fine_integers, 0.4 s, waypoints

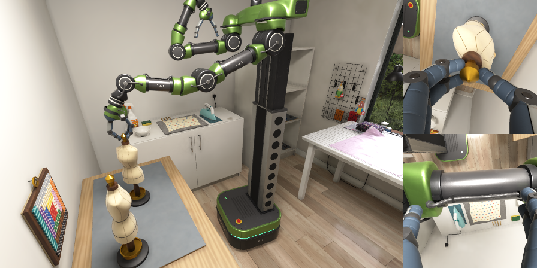R 252 -229 1626, 0 0 -100, 100 0 0, 126, tips 0 -75 146, 12 74 147, -12 74 147. L 829 281 1226, -6 -8 -100, 94 32 -8, 17, tips 0 19 145, 12 -15 145, -12 -14 145. Base. Camera 707 1148 1599, -24 -87 -43, -96 29 -5
25173,-22945,162551,22216,22213,-25,12610,0,-7488,14558,1151,7365,14673,-1152,7365,14673,82944,28106,122649,-18198,-25563,1519,1661,0,1912,14530,1151,-1471,14528,-1152,-1447,14497,0,0,0

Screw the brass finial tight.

25214,-22935,162547,22215,22214,-22,12610,0,-7483,14560,1151,7360,14675,-1152,7360,14675,83073,28183,122580,-16935,-26599,1753,1806,0,2101,14533,1152,-1600,14545,-1152,-1586,14506,-50,21,0
